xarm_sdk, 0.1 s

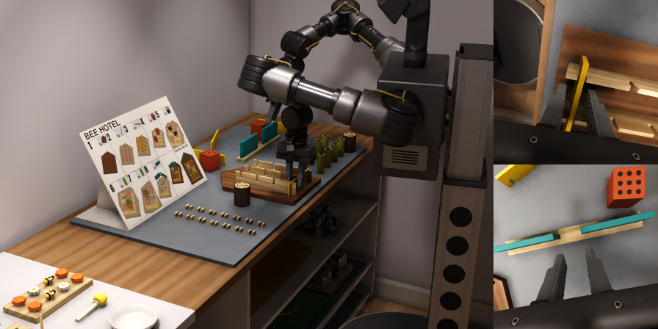R 544 -354 885, 33 -7 -94, -21 -98 0, 26. L 376 10 809, 0 0 -100, 98 -22 0, 26. Base. Camera -46 2056 1681, 25 -90 -36, -96 -27 0
right.set_servo_cartesian([544.0, -353.7, 884.7, 179.9, -19.9, -12.3])
right.set_gripper_position(201)
left.set_servo_cartesian([375.6, 10.0, 809.2, -179.8, 0.0, 77.3])
left.set_gripper_position(199)
base.move(0.0, 0.0, 0.0)

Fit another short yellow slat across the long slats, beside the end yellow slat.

right.set_servo_cartesian([545.3, -359.7, 883.7, 179.9, -19.4, -12.3])
left.set_servo_cartesian([375.7, 10.0, 815.7, -179.9, 0.0, 77.3])
